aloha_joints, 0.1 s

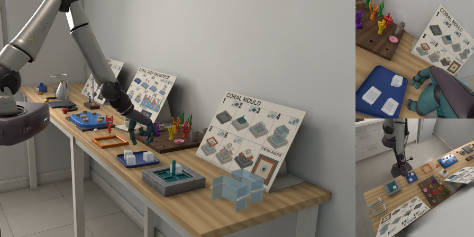R joints -53 42 -24 119 -26 -16 42, 456 255 100, 0 0 -100, 91 42 0, 33, tips 15 23 124, 24 71 126, 6 71 125, -10 40 66, -22 40 58. Torso joints 793. Base. Camera 754 -1174 573, -11 96 -25, 99 12 3
[-0.926, 0.729, -0.418, 2.069, -0.452, -0.283, 0.738, 0.34, 0.015, 0.023, 0.124, 0.024, 0.071, 0.126, 0.006, 0.071, 0.125, -0.010, 0.040, 0.066, -0.022, 0.040, 0.058, 0.793, 0.000, 0.000, 0.000]

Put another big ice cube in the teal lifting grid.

[-1.206, 0.748, -0.533, 2.114, -0.216, -0.238, 0.750, 0.34, 0.014, 0.022, 0.124, 0.024, 0.070, 0.126, 0.006, 0.070, 0.125, -0.010, 0.040, 0.066, -0.022, 0.040, 0.058, 0.793, 0.000, 0.000, 0.000]
